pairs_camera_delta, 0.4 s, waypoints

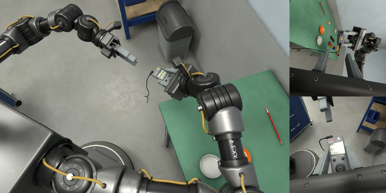R 70 -71 753, -49 -25 84, 57 -82 9, 39. L -43 -131 775, 81 58 -6, 0 -10 -100, 40. Camera 965, -7 -43 -90

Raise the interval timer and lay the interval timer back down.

R: position x=+69 y=+63 z=-34 rotation rx=-4.4 ry=+0.8 rz=-1.5 grip=-9 | L: position x=-54 y=-32 z=+8 rotation rx=+0.0 ry=+0.0 rz=+0.1
